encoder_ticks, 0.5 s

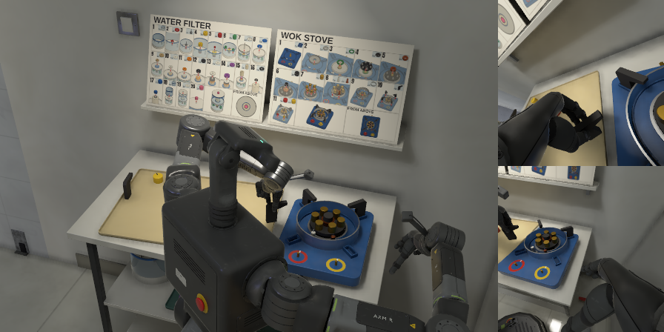R joints 80 52 -75 97 -76 60 -163, 479 -136 200, -35 36 -86, 83 55 -11, 96, tips 15 -12 123, 21 106 124, 4 106 125, -13 107 122, -28 104 102. L joints 94 59 -104 125 57 -106 134, 397 318 129, 1 0 -100, -38 -93 0, 9, tips 15 -34 124, 24 -58 125, 5 -57 125, -10 -42 56, -22 -42 51. Torso joints 301. Base. Camera -543 -887 1309, 48 68 -56, 82 -57 0
2963,2636,1192,3147,1178,2736,195,96,15,-12,123,21,106,124,4,106,125,-13,107,122,-28,104,102,3113,2715,869,3474,2696,844,3572,9,15,-34,124,24,-58,125,5,-57,125,-10,-42,56,-22,-42,51,301,0,0,2048

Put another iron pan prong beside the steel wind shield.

2970,2638,1187,3150,1181,2734,197,96,15,-12,123,21,106,124,4,106,125,-13,107,122,-28,104,102,3258,2444,771,3370,2972,825,3862,0,16,-53,117,22,-49,122,5,-48,120,-11,-43,56,-21,-41,52,300,0,0,2048
